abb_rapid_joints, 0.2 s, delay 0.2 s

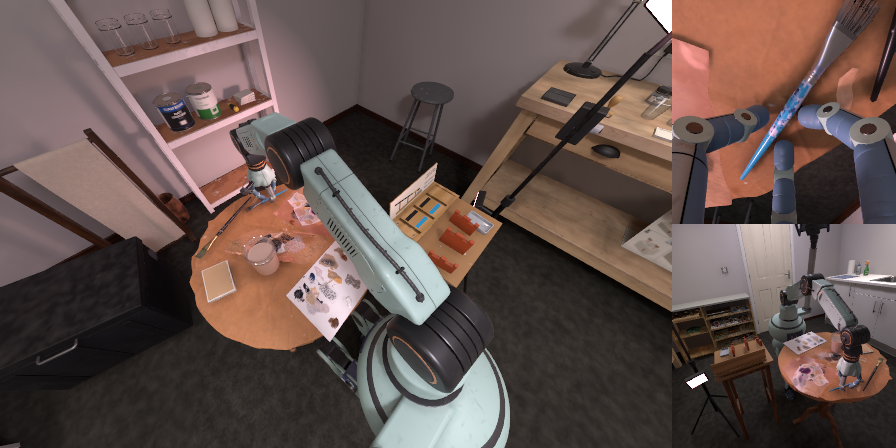R joints 6 52 56 1 60 1, 630 -70 16, 0 -1 -100, 99 -13 0, 28, tips 0 -22 146, 19 11 147, -19 11 147. Torso joints 166. Base. Head -45 55. Camera 31 159 665, 41 -40 -82, -71 -71 0
MoveAbsJ [6.0,52.5,56.1,1.0,60.3,1.2], vmax, fine, tool0;
g_MoveTo 27.9;
Set_thumb [0.0,-22.0,146.5];
Set_index [18.8,10.9,146.8];
Set_middle [-19.1,11.1,146.9];
Set_torso [166.2];
Set_base [0.0,0.0,0.0];
Set_head [-45.0,55.1];

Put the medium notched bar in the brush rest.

MoveAbsJ [6.1,48.7,55.5,1.0,64.7,1.2], vmax, fine, tool0;
g_MoveTo 28.2;
Set_thumb [0.0,-22.1,146.5];
Set_index [19.2,11.3,146.7];
Set_middle [-19.3,11.4,146.9];
Set_base [0.1,0.0,0.0];
Set_head [-44.9,55.0];
